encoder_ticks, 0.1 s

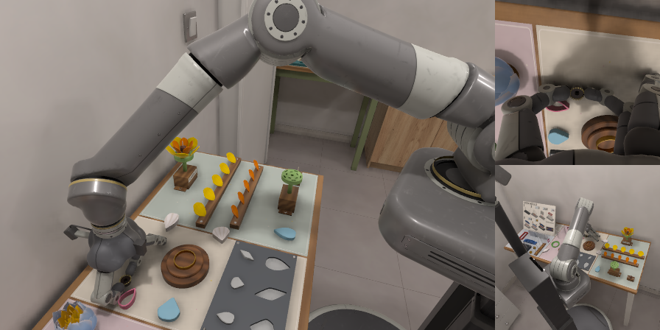R joints -25 66 25 74 -47 53 112, 571 430 3, 3 2 -100, 41 -91 0, 22, tips 0 -25 157, 30 119 162, 0 21 159, -30 122 159. Torso joints 836. Camera 138 591 602, 48 -67 -57, -80 -60 5
1764,2801,2334,2891,1508,2646,3319,22,0,-25,157,30,119,162,0,21,159,-30,122,159,836

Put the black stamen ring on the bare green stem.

1763,2802,2335,2890,1508,2646,3318,7,0,-22,156,30,111,168,0,17,157,-30,114,165,836
